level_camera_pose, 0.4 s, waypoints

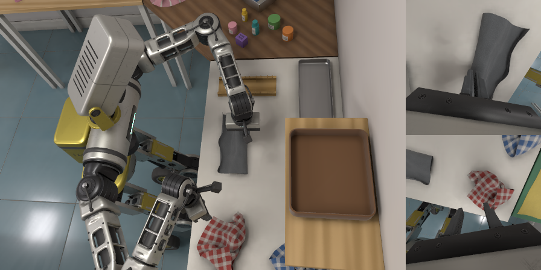R -184 1060 302, 17 99 -2, 39 -9 -92, 45. L -52 1155 592, 0 100 0, -100 0 8, 6. Base. Camera 1222, -15 88 46, 98 17 0
R454765326517599498539491408045 L487789398500600500400500508006 B500500500

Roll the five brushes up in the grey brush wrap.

R454765326517599498539491409045 L486789397501600499401501487022
